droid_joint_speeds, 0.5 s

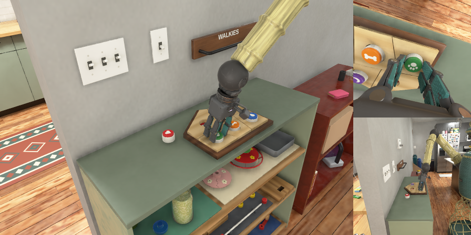R joints 142 11 38 120 -68 -40 89, 641 -6 55, 25 -3 -97, 15 99 1, 44. Torso joints 573. Base. Camera 199 622 582, 60 -60 -52, -73 -68 -5

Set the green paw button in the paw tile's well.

[0.00, 0.00, 0.00, 0.00, 0.00, 0.00, 0.00, 0.48, 0.000, 0.000, 0.000, 0.000]
